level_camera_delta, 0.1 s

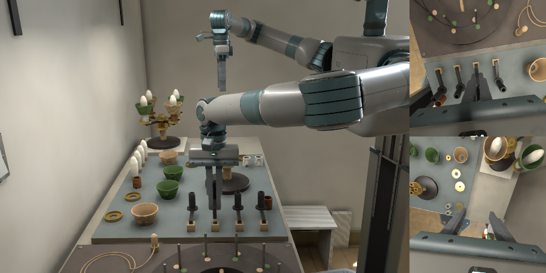R 60 271 1457, 0 100 0, -5 0 100, 70. L 12 486 877, -1 100 -6, -100 0 4, 9. Base. Camera 564, -1 31 95, 100 3 0

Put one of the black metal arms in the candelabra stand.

R500500500 L509468544501500500491 B500500500
